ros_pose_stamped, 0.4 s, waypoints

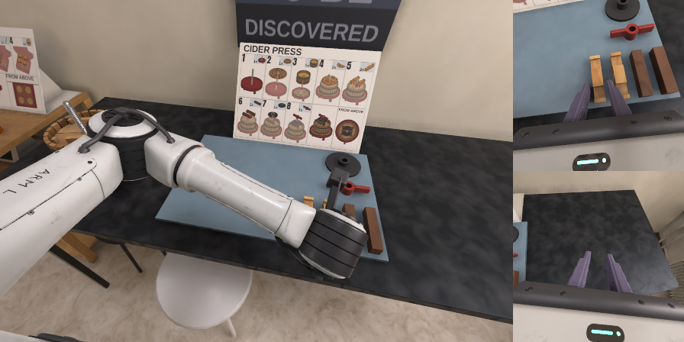R 458 -473 199, 63 -20 -75, -30 -95 0, 34. L 436 -42 43, 59 0 -81, 1 -100 0, 38. Base. Head 12 46. Camera 149 17 492, 68 14 -72, 21 -98 0
right_pose: {position: {x: 0.4583, y: -0.4730, z: 0.1990}, orientation: {x: 0.923, y: -0.144, z: 0.352, w: 0.056}}
right_gripper: {position: 0.0344}
left_pose: {position: {x: 0.4356, y: -0.0419, z: 0.0430}, orientation: {x: 0.951, y: 0.004, z: 0.309, w: 0.000}}
left_gripper: {position: 0.0379}
base: {forward: 0.0000, left: 0.0000, turn_left: 0.000}
head: {pan: 0.209, tilt: 0.802}

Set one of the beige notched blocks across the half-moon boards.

right_pose: {position: {x: 0.4584, y: -0.4729, z: 0.1987}, orientation: {x: 0.923, y: -0.143, z: 0.352, w: 0.056}}
left_pose: {position: {x: 0.4375, y: -0.0415, z: 0.0369}, orientation: {x: 0.951, y: 0.004, z: 0.309, w: 0.000}}
left_gripper: {position: 0.0000}
head: {pan: 0.207, tilt: 0.802}
